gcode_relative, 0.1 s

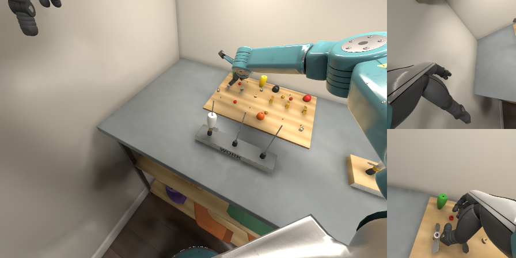R 698 -420 884, 37 8 -92, 34 -94 5, 22, tips 16 21 106, 17 73 108, 6 44 74. L 500 92 1245, 3 14 -99, -100 6 -2, 96, tips 15 12 123, 21 -106 124, 4 -106 125. Base. Head -19 50. Camera 155 -25 1320, 60 -21 -77, -33 -95 0

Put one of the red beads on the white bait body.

T1 G91 G1 X0.8 Y-4.0 Z-2.9 A0.0 B0.0 C0.0 S20.5
T1 M100 (thumb) 0.0 2.9 -0.5
T1 M100 (index) 0.5 -2.7 0.2
